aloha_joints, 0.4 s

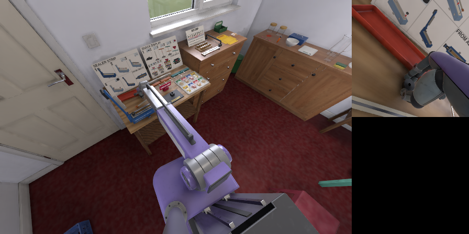R joints -5 78 229 7 -42 -11, 847 104 16, 0 0 -100, 98 22 0, 20, tips 16 30 122, 23 65 123, 6 67 123, -8 29 66, -17 30 59. Torso joints 664. Base. Camera 20 141 831, 49 -23 -84, -43 -90 0
[-0.093, 1.363, 0.229, 0.115, -0.726, -0.188, 0.22, 0.016, 0.030, 0.122, 0.023, 0.065, 0.123, 0.006, 0.067, 0.123, -0.008, 0.029, 0.066, -0.017, 0.030, 0.059, 0.664, 0.000, 0.000, 0.000]

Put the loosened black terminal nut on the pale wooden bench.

[-0.093, 1.362, 0.229, 0.115, -0.725, -0.188, 0.25, 0.016, 0.029, 0.122, 0.024, 0.067, 0.123, 0.006, 0.068, 0.123, -0.008, 0.029, 0.067, -0.016, 0.031, 0.060, 0.664, 0.000, 0.000, 0.000]
